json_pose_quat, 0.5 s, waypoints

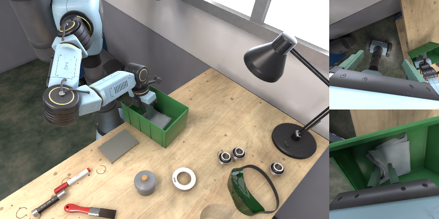R 257 -406 40, 12 -16 -98, 66 -72 20, 22. L 355 -39 398, 0 0 -100, 0 -100 0, 110. Camera 237 -1047 804, 10 65 -76, 99 -15 0
{"right": {"position": [0.257, -0.406, 0.040], "rotation": [0.095, 0.928, 0.359, 0.030], "gripper": 0.022}, "left": {"position": [0.355, -0.039, 0.398], "rotation": [0.000, 1.000, 0.000, 0.000], "gripper": 0.110}}

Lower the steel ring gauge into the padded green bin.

{"right": {"position": [0.247, -0.394, 0.093], "rotation": [0.049, 0.931, 0.361, 0.012]}}
